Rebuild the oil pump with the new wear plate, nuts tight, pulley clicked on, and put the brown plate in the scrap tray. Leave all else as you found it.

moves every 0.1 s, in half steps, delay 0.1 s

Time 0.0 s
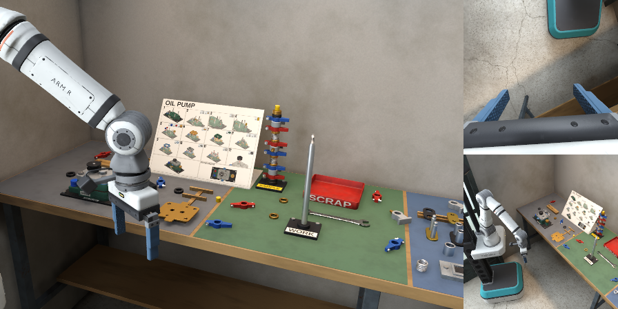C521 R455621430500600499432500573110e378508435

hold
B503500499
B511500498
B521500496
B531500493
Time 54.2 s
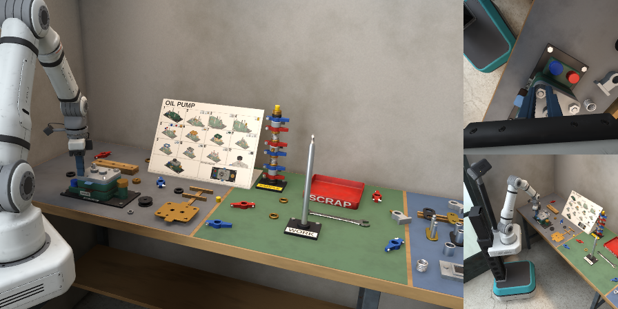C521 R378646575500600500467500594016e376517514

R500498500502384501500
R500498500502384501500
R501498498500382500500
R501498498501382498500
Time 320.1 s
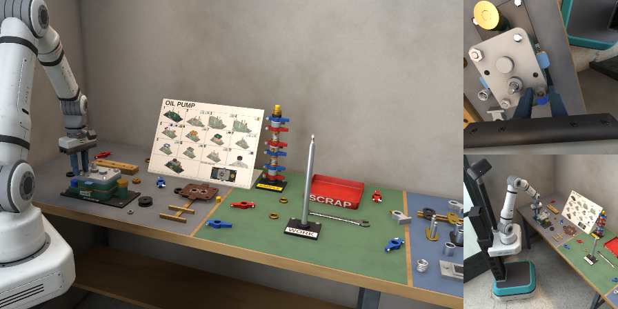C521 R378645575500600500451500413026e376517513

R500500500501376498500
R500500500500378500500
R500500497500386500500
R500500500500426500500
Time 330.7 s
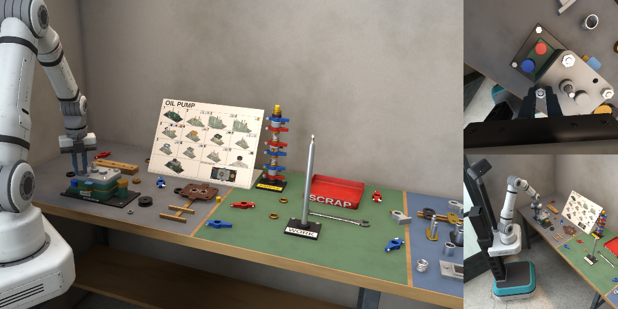C521 R378646575500600500595500530016e376517513

hold
R501500498500500500500
hold
hold
R501500498500500500510
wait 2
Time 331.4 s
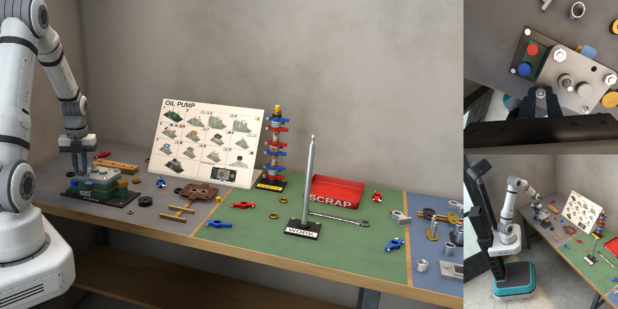C521 R378646575500600500599500516016e376517513

hold
R500500500500490500500
R499500502500450500500
R499500502500408500500
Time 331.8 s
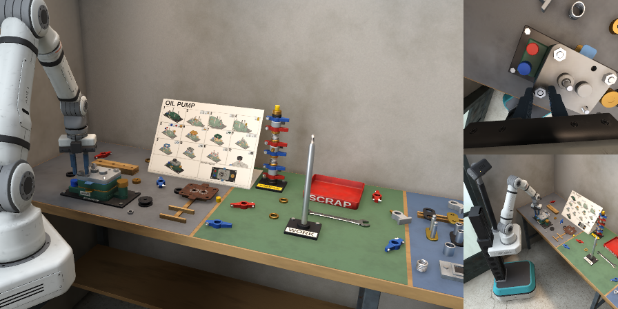C521 R378646575500600500598500519026e376517513

R500500500500384500500
R500500500500378500500
R500500500500376500500
R500500500501378498500
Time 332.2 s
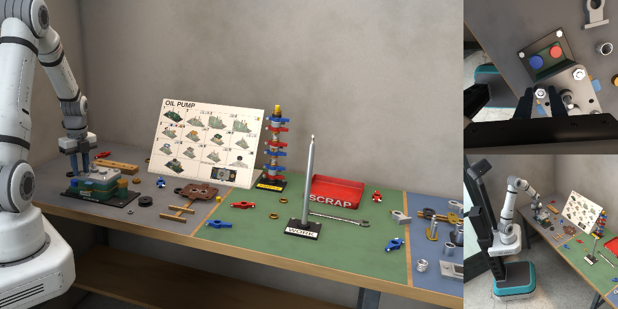C521 R378646575500600500560500580026e376517513

R498500499501378498500
R498498499500378500500
R500498500500378500500
R502500501500378500500
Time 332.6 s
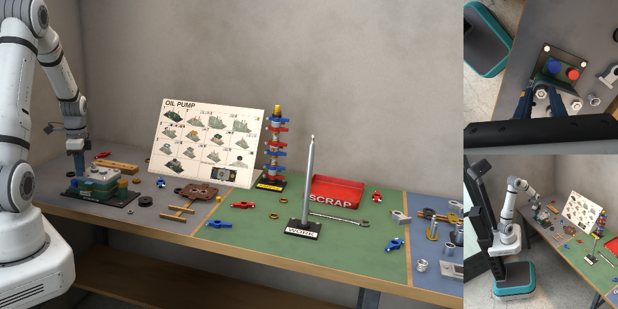C521 R378646575500600500477500597026e376517513

R501500498500376500500
R500500500500376500500
R500500500500378500500
R500500500500378500500
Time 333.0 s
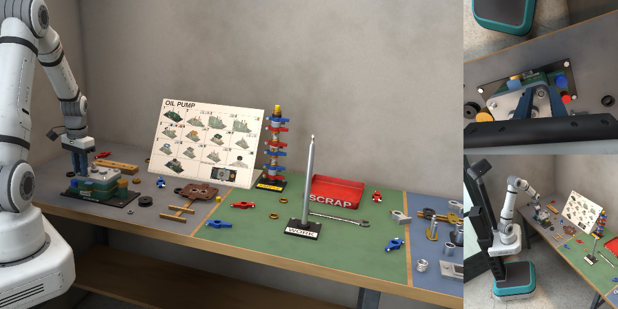C521 R378646575500600500411500545026e376517513

R500500500500378500500
R500498500501378498500
R500500500501378498500
R498500499500376500500
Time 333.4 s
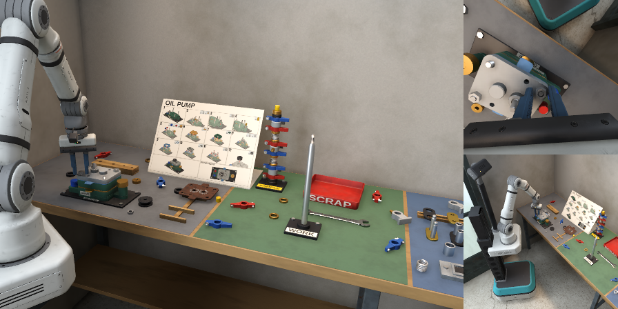C521 R378646575500600500408500461026e376517513

R500500500500376500500
R500500500500378500500
R501500498501378498500
R500500500500378500500
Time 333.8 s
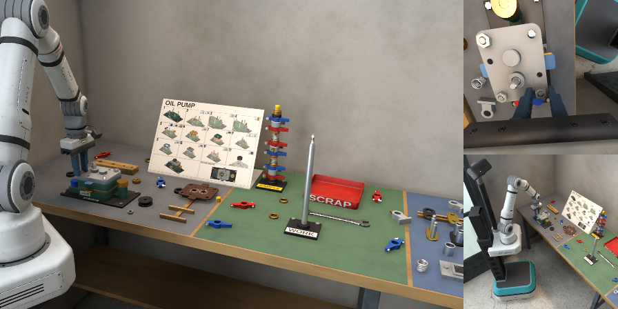C521 R378646575500600500471500404026e376517513

R500498500500378500500
R500498500500386500500
R500500500500426500500
R500500500500470500500
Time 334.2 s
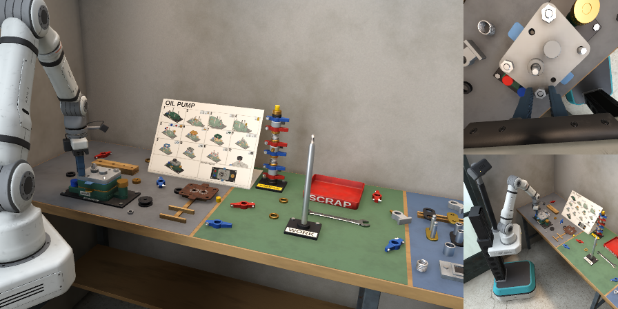C521 R378646575500600500553500415026e376517513

R500500500
hold
R500500500500500500474
R500500500
hold
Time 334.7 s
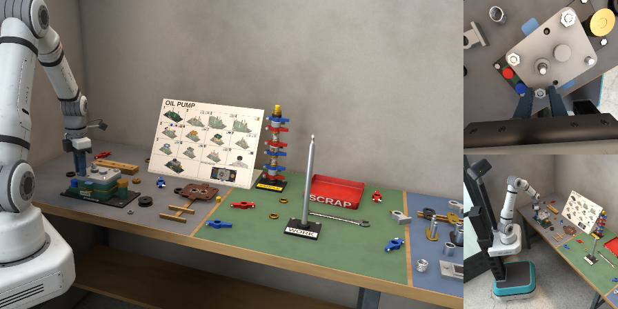C521 R378646575500600500564500423026e376517514

hold
hold
hold
R501500498500508500500
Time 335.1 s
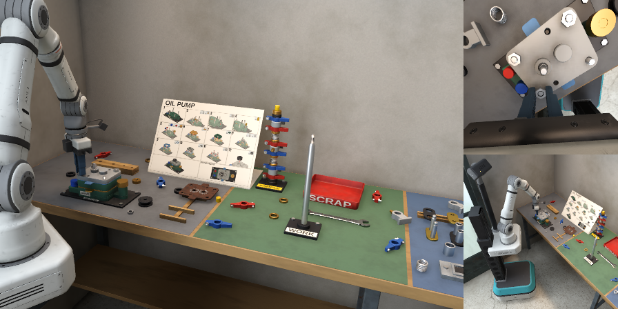C521 R378646575500600500564500423016e376517514

R501500498500548500500
R501500498500594500500
R501500498500618500500
R501500498500624500500
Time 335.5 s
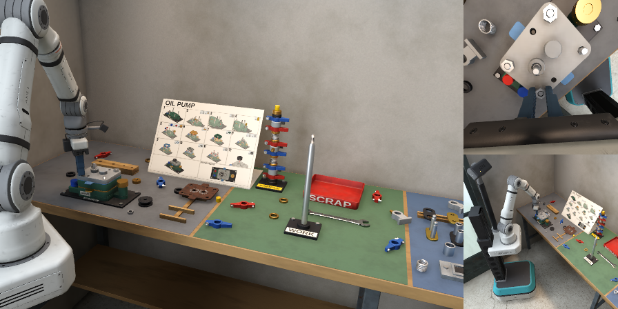C521 R378646575500600500536500407016e376517513

R501500498500624500500
R501500498500624500500
R501500498500622500500
R501500498499624502500
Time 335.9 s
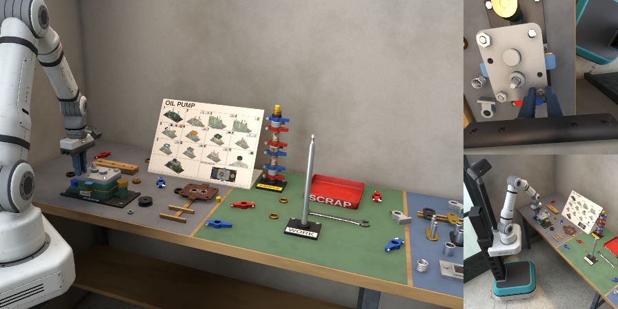C521 R378646575500600500452500412016e376517513

R501500498499624502500
R501500498500624500500
R501500498500624500500
R501500498499624502500
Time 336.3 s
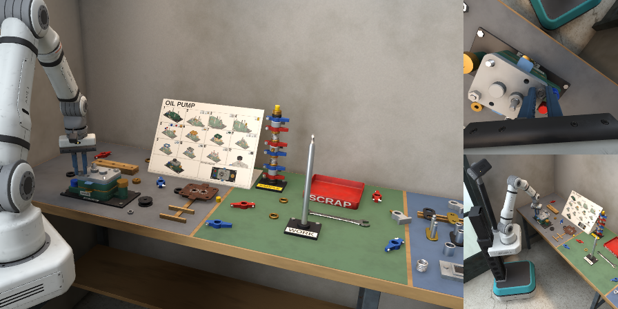C521 R378646575500600500402500480016e376517513

R501500498499622502500
R501500498499622502500
R501500498500624500500
R501500498500624500500
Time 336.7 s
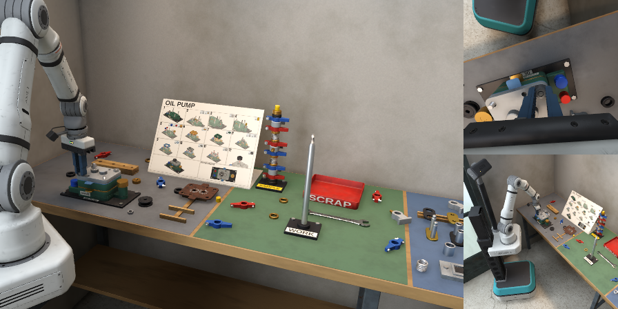C521 R378646575500600500422500562016e376517514

R500500497499624502500
R501500498499624502500
R501500498500624500500
R501500498500624500500
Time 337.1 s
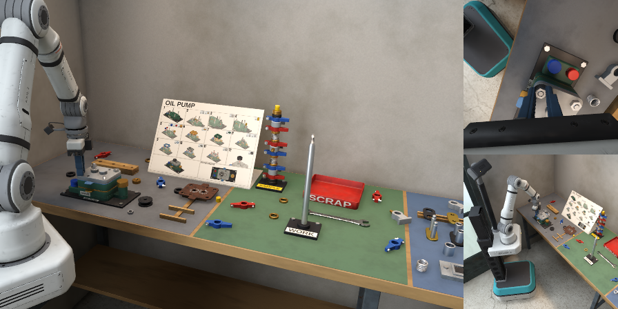C521 R378646575500600500498500600016e376517514

R501500498500624500500
R501500498500622500500
R501500498500622500500
R501500498500614500500
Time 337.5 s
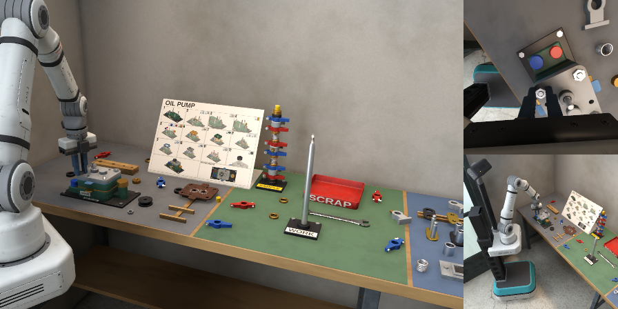C521 R378646575500600500575500566016e376517514

R501500498500574500500
R501500498500530500500
hold
hold
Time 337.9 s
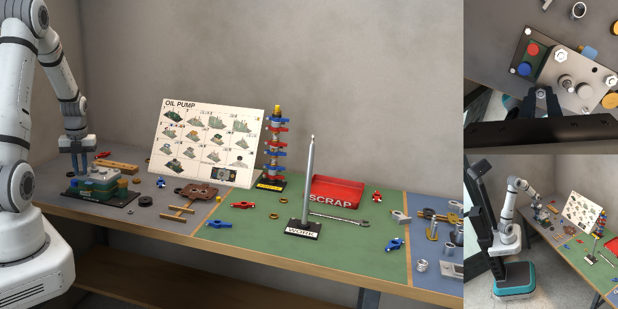C521 R378646575501600500598499517016e376517514

R501500498500500500510
hold
hold
hold
R499498502500492500500
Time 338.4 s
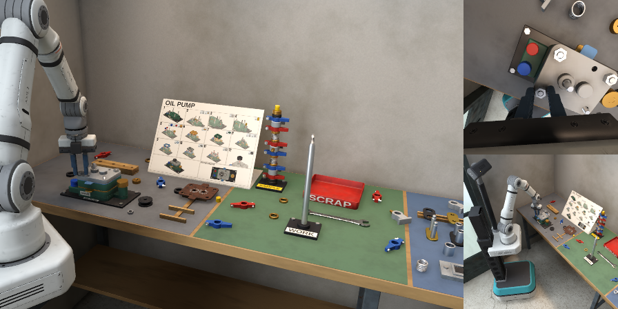C521 R378646575501600500599499517026e376517514

R499498502500452500500
R500500500500408500500
R500500500500382500500
R500500500500378500500
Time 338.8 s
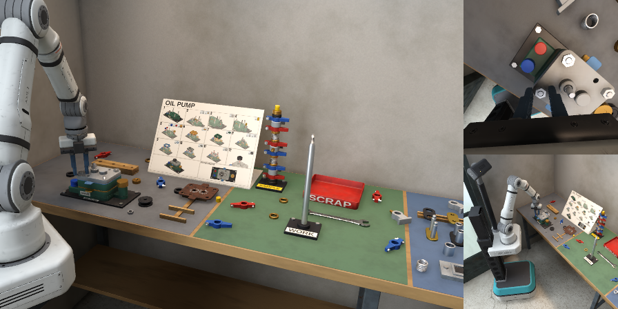C521 R378646575501600500588500547026e376517514

R500500500500378500500
R498500499500378500500
R500500500500376500500
R500498500500376500500
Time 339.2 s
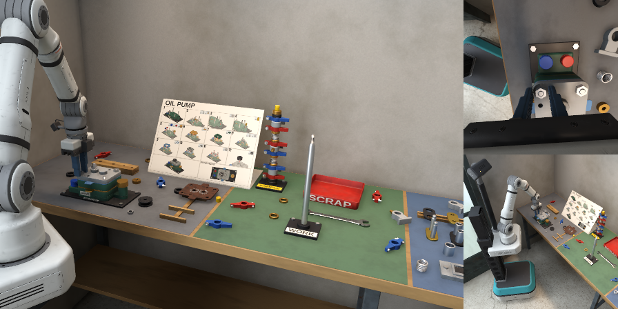C521 R378646575500600500521500598026e376517514

R500500500500378500500
R500500500500378500500
R500500500500378500500
R500498500500378500500
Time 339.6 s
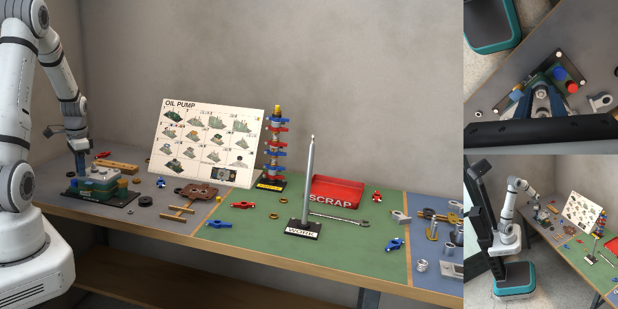C521 R378646575500600500438500579026e376517514

R500500500500378500500
R500500500500376500500
R501500498500376500500
R501498498501378498500
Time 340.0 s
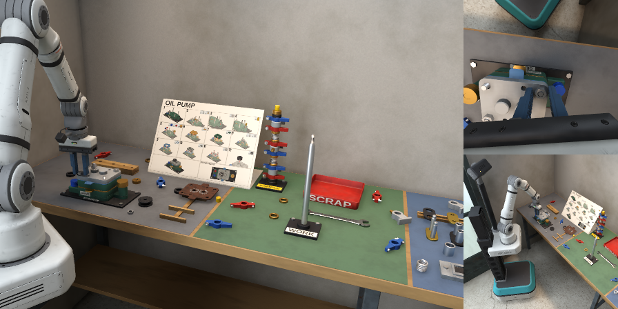C521 R378646575500600500400500503026e376517514

R500500500501378498500
R500500500500378500500
R500500500500378500500
R500500500500378500500
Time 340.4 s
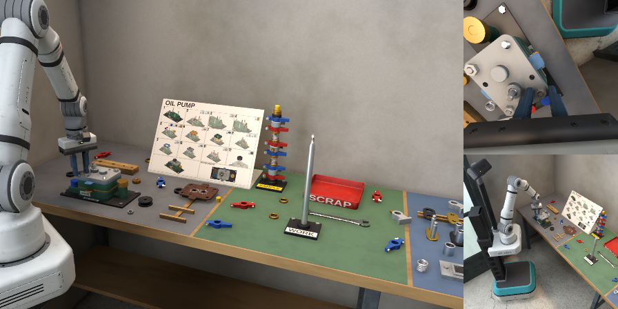C521 R378646575500600500433500425026e376517514

R498500499500378500500
R500500500500378500500
R500498500500376500500
R500498500501384498500
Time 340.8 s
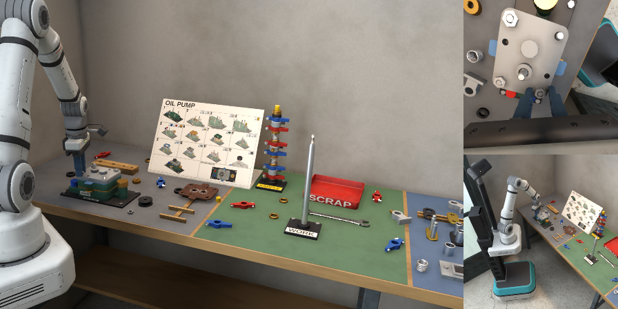C521 R378646575500600500514500401026e376517514

R500500500501426498500
R500500500500470500500
R500500500
hold
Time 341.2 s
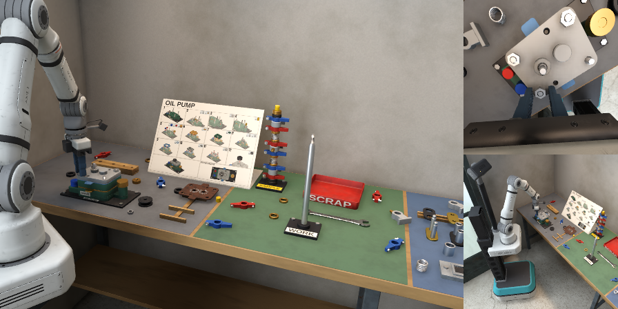C521 R378646575501600500564499423026e376517514

R500500500500502500474
hold
hold
hold
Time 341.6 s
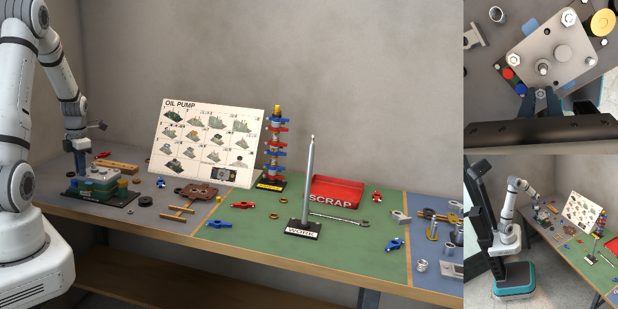C521 R378646575500600500564500423017e376517514

R501500498500508500500
R501500498500546500500
R501500498500590500500
R501500498500614500500
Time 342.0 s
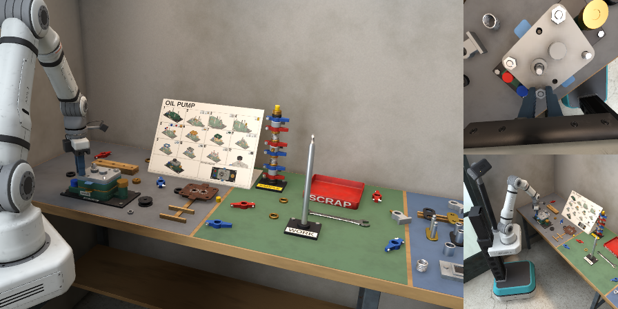C521 R378646575500600500546500411016e376517514

R501500498500618500500
R501500498500618500500
R501500498500618500500
R501500498500620500500
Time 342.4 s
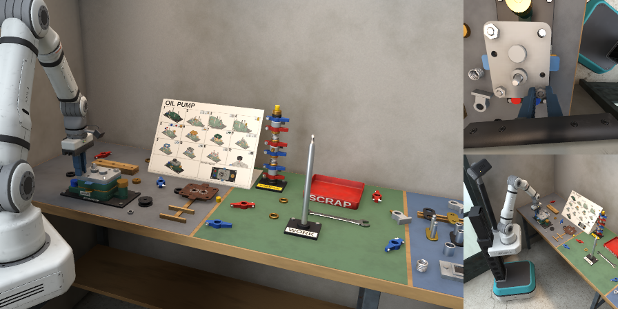C521 R378646575500600500466500406016e376517514

R501500498500620500500
R501500498500620500500
R501500498500618500500
R501500498500618500500
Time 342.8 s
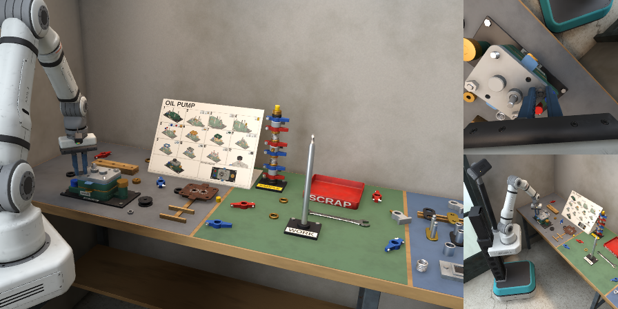C521 R378646575500600500407500463016e376517514

R501500498500620500500
R501500498500620500500
R501500498500618500500
R501500498500618500500
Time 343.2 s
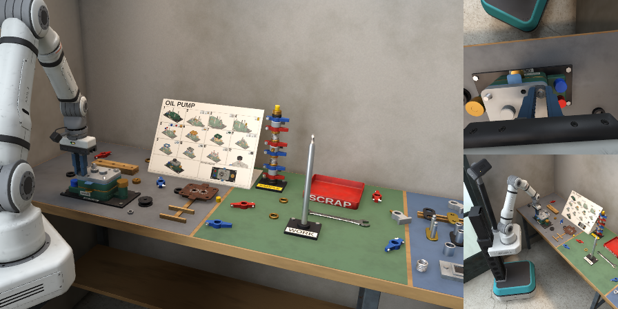C521 R378647575500600500411500545016e376517514

R501500498500620500500
R501500498500620500500
R501500498500620500500
R501500498500618500500
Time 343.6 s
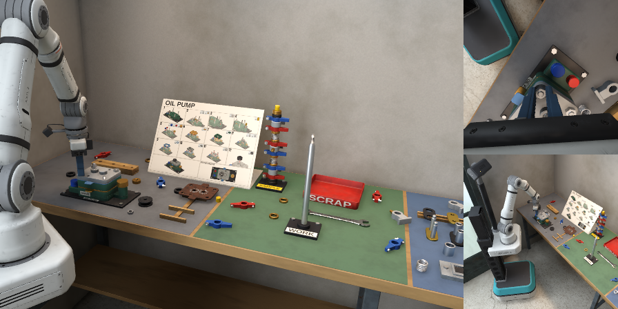C521 R378647575500600500474500596016e376517514

R501500498500612500500
R501500498500574500500
R501500498500532500500
hold
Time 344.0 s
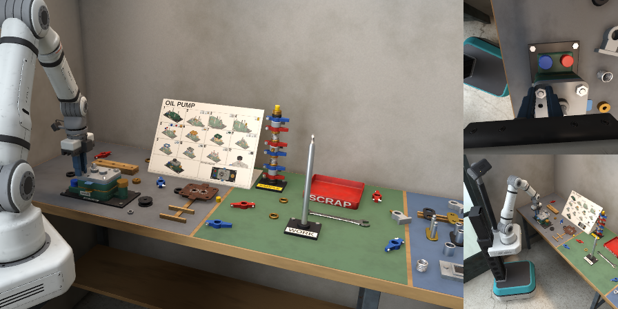C521 R378647575500600500534500594017e376517514

hold
R498500499500504500511
hold
hold
hold
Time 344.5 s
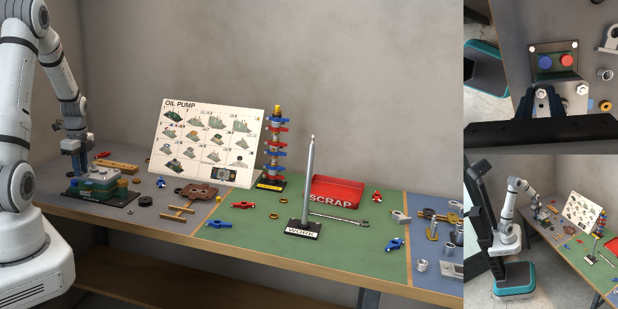C521 R378647575500600500536500593028e376517514

R500496500
R500480500
R501462498
R504456498500496500500
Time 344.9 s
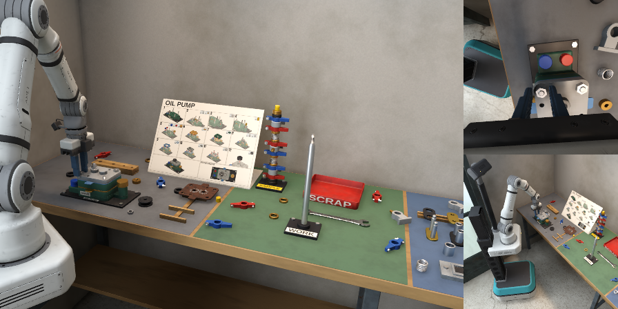C521 R378645575500600500536500593028e376516513

R512462494500488500500
R526478487500472500500
R542494475500456500500
R562504463500434500500
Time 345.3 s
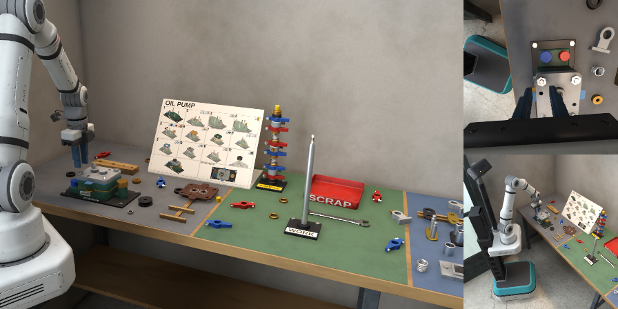C521 R380638574500600500527500596028e377513507

R578508455500416500500
R588510447500406500500
R591512447500402500500
R592512445500398497500
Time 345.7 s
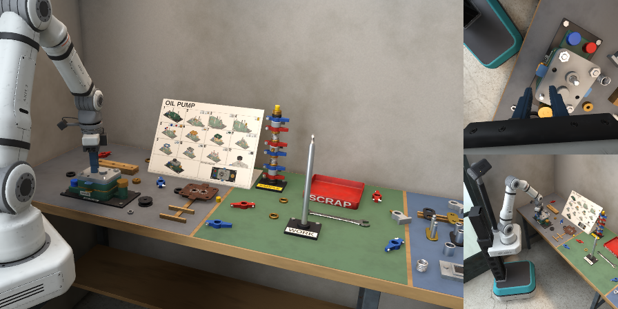C521 R395639565500600500473500596028e383511502

R592512445500398497500
R588524447500402497500
R582540452501410498500
R564562464498430499500
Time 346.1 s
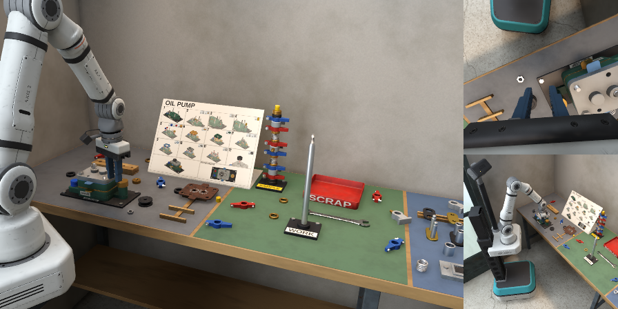C521 R414642553500600500417500555028e390511499

R544576475498454499500
R522572489498476499500
R509556494501490498500
R501530498
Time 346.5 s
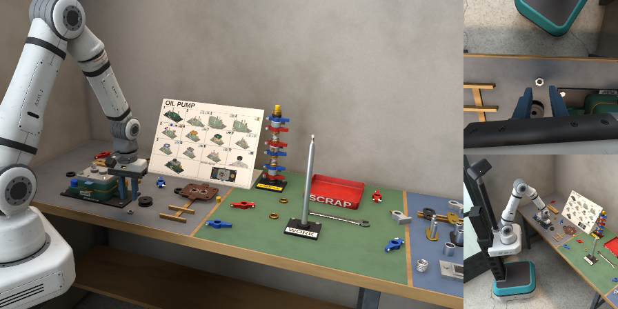C521 R424656548499600500402500522028e400517507

hold
hold
hold
hold
R500516500
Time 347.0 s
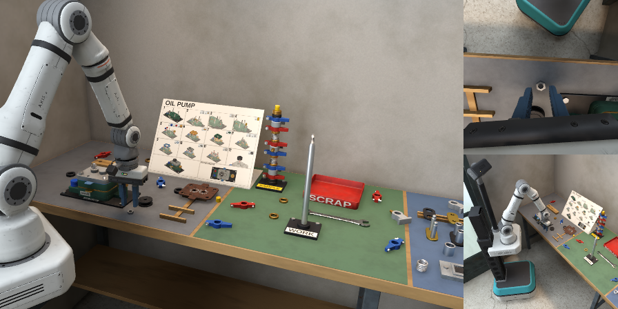C521 R424660547500600500402500521028e402519509

R500530503
R500536503
R502530501
R500518497
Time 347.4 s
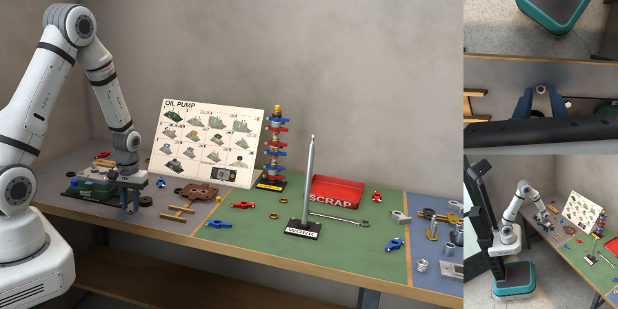C521 R424665548500600500402500521028e404521513

hold
hold
hold
R500500500498500499472
